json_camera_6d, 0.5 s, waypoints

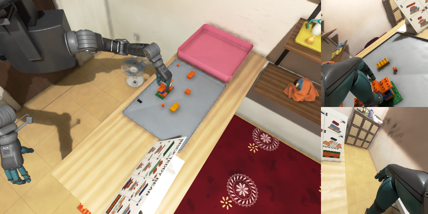R -511 225 742, -5 55 83, 21 82 -53, 96, tips 15 -12 123, 21 106 124, 4 106 125, -13 107 122. L 17 -136 1179, -5 55 83, -80 -52 30, 26, tips 15 -19 125, 15 -75 126, 6 -43 74, -10 -40 66. Base. Camera 1781, 5 -55 -83
{"right": {"position": [-0.511, 0.225, 0.742], "rotation": [0.977, -0.144, 0.159, 0.208, 0.823, -0.529], "gripper": 0.096, "thumb": [0.015, -0.012, 0.123], "index": [0.021, 0.106, 0.124], "middle": [0.004, 0.106, 0.125], "ring": [-0.013, 0.107, 0.122]}, "left": {"position": [0.017, -0.136, 1.179], "rotation": [-0.602, 0.650, -0.464, -0.797, -0.522, 0.303], "gripper": 0.026, "thumb": [0.015, -0.019, 0.125], "index": [0.015, -0.075, 0.126], "middle": [0.006, -0.043, 0.074], "ring": [-0.010, -0.040, 0.066]}, "base": [0.000, 0.000, 0.000]}

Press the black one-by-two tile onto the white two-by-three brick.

{"right": {"position": [-0.511, 0.225, 0.742], "rotation": [0.977, -0.144, 0.159, 0.208, 0.823, -0.529], "gripper": 0.096, "thumb": [0.015, -0.012, 0.123], "index": [0.021, 0.106, 0.124], "middle": [0.004, 0.106, 0.125], "ring": [-0.013, 0.107, 0.122]}, "left": {"position": [0.019, -0.153, 1.153], "rotation": [-0.607, 0.645, -0.465, -0.793, -0.532, 0.297], "gripper": 0.026, "thumb": [0.015, -0.019, 0.125], "index": [0.015, -0.075, 0.126], "middle": [0.006, -0.043, 0.074], "ring": [-0.010, -0.040, 0.065]}, "base": [0.000, 0.000, 0.000]}
